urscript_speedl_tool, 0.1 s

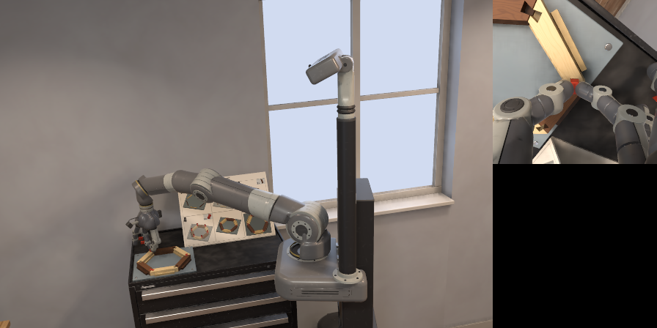R -482 954 1899, -2 100 2, -65 -3 76, 1, tips 0 -14 176, 30 95 176, 0 11 177, -30 94 176. Base. Camera 1007, -2 30 95, 100 7 0

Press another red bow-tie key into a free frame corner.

speedl(in_tool([0.000, 0.000, 0.000, 0.00, 0.00, 0.00]), a=5)
rq_move(255)
set_thumb([0.000, -0.036, 0.010])
set_index([0.000, 0.000, 0.000])
set_middle([0.000, 0.045, 0.015])
set_ring([0.000, 0.000, 0.000])
set_base([0.000, 0.000, 0.00])
